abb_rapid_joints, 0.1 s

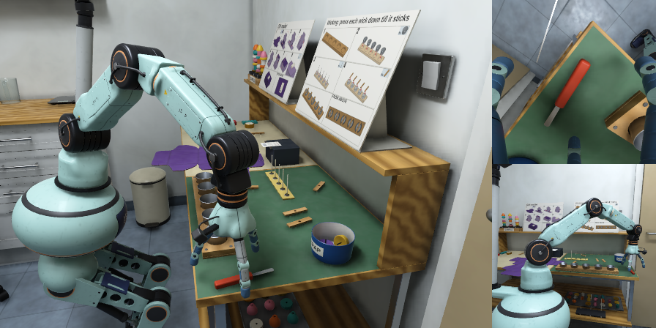R joints 55 44 68 8 63 -157, 334 -511 48, -3 -1 -100, -15 99 0, 142, tips 0 -81 146, 71 41 147, -70 41 147. Torso joints 152. Base. Camera 249 -1064 503, 19 91 -38, 98 -21 -1
MoveAbsJ [55.0,43.5,67.9,8.4,63.0,-156.8], vmax, fine, tool0;
g_MoveTo 142.1;
Set_thumb [0.0,-81.3,146.4];
Set_index [71.0,40.7,146.7];
Set_middle [-70.2,41.1,146.9];
Set_torso [152.1];
Set_base [0.0,0.0,0.0];

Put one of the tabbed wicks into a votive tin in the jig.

MoveAbsJ [54.3,42.5,68.7,8.3,63.1,-156.1], vmax, fine, tool0;
g_MoveTo 123.1;
Set_thumb [0.0,-68.0,146.6];
Set_index [61.1,34.7,146.6];
Set_middle [-60.4,35.1,146.9];
Set_base [0.0,0.2,0.0];
